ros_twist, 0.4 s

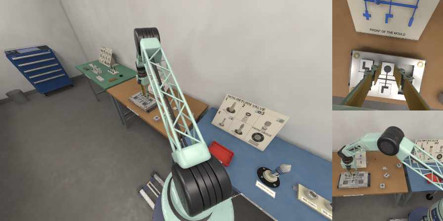R 897 -467 77, 0 0 -100, -100 0 0, 47. Camera 35 149 819, 49 -54 -69, -74 -67 0

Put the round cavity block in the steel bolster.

twist: {linear: {x: 0.000, y: -0.001, z: -0.006}, angular: {x: 0.00, y: 0.01, z: 0.00}}
gripper: {position: 0.068}
